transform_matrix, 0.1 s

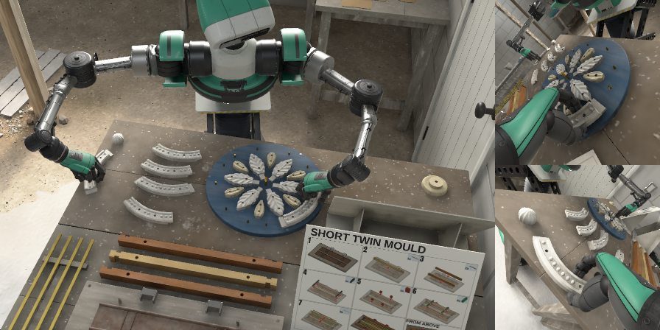R 422 -479 19, 0 0 -100, -6 100 0, 37, tips 15 21 124, 24 73 125, 6 73 125, -10 40 66, -22 39 59. L 554 230 38, 3 -2 -100, 47 88 -1, 29, tips 14 -26 124, 24 -70 125, 6 -71 125, -10 -43 56, -22 -42 51. Base. Camera 1579 -47 1309, -68 5 -73, 5 100 1
right matrix: -0.998 -0.059 -0.001 0.422 -0.059 0.998 0.003 -0.479 0.001 0.003 -1.000 0.019; gripper: 0.037; thumb: 0.015 0.021 0.124; index: 0.024 0.073 0.125; middle: 0.006 0.073 0.125; ring: -0.010 0.040 0.066; little: -0.022 0.039 0.059
left matrix: -0.882 0.471 0.032 0.554 0.470 0.882 -0.023 0.230 -0.039 -0.005 -0.999 0.038; gripper: 0.029; thumb: 0.014 -0.026 0.124; index: 0.024 -0.070 0.125; middle: 0.006 -0.071 0.125; ring: -0.010 -0.043 0.056; little: -0.022 -0.042 0.051
base: 0.000 0.000 0.000

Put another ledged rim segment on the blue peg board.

right matrix: -0.998 -0.058 0.000 0.422 -0.058 0.998 0.003 -0.478 0.000 0.003 -1.000 0.017; gripper: 0.018; thumb: 0.015 0.025 0.124; index: 0.024 0.068 0.125; middle: 0.006 0.068 0.125; little: -0.021 0.039 0.059
left matrix: -0.882 0.470 0.033 0.554 0.470 0.882 -0.023 0.231 -0.040 -0.005 -0.999 0.036; gripper: 0.014; thumb: 0.019 -0.058 0.111; index: 0.022 -0.052 0.120; middle: 0.005 -0.055 0.119; ring: -0.011 -0.043 0.056
